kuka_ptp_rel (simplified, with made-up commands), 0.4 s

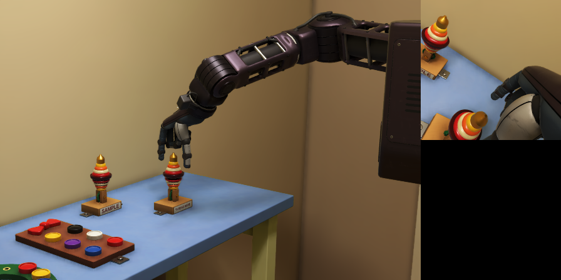R joints 97 30 -109 96 56 -67 91, 584 -80 102, 1 5 -100, 98 -20 0, 43, tips 12 3 106, 12 80 106, 6 36 60, -8 34 52, -18 33 48. Torso joints 527. Camera -169 938 424, 53 -82 -22, -83 -55 2

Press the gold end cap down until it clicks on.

PTP_REL {A1 2.17, A2 -0.48, A3 1.61, A4 1.53, A5 2.31, A6 -2.80, A7 -0.17}
GRIP(61.3)
SET_thumb({thumb_x 0.5, thumb_y -3.2, thumb_z -0.4})
SET_index({index_x 0.0, index_y -1.2, index_z 0.4})
SET_middle({middle_x 0.0, middle_y 0.5, middle_z 1.1})
SET_ring({ring_x 0.1, ring_y -0.3, ring_z 2.5})
